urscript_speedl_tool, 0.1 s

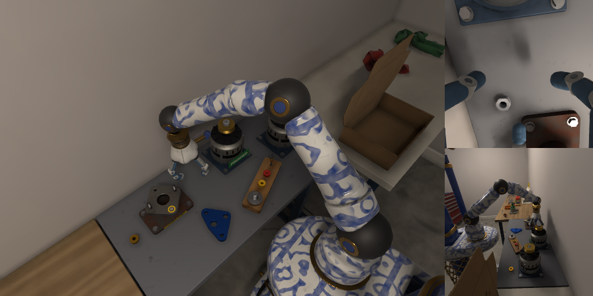R -124 779 564, 9 99 5, 8 5 -100, 82, tips 0 -50 147, 42 24 147, -42 24 147. Base. Camera 836, -1 77 64, 100 2 0

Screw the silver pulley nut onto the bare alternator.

speedl(in_tool([-0.017, 0.006, 0.005, -0.03, -0.04, -0.04]), a=5)
rq_move(124)
set_thumb([0.000, 0.034, 0.000])
set_index([-0.012, -0.016, 0.000])
set_middle([0.012, -0.006, 0.000])
set_base([0.000, 0.000, 0.00])
